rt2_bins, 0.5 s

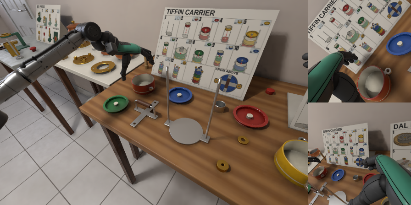R 467 -135 244, 15 78 -61, 98 -20 -2, 96, tips 15 -12 123, 21 106 124, 4 106 125, -13 107 122, -28 104 102. L 661 287 97, 18 -4 -98, -79 58 -17, 96, tips 15 20 119, 21 -114 120, 4 -114 121, -13 -115 117, -28 -112 97. Base. Head 20 28. Camera 192 31 382, 69 30 -66, 33 -94 -8

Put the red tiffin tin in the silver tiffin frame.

0 128 128 128 128 128 128 0 128 128 128 128 128 128 128 128 128 128 128 128 128 128 128 133 119 96 147 153 129 0 128 128 128 128 128 128 128 128 128 128 128 128 128 128 128 128 128 128 128 128
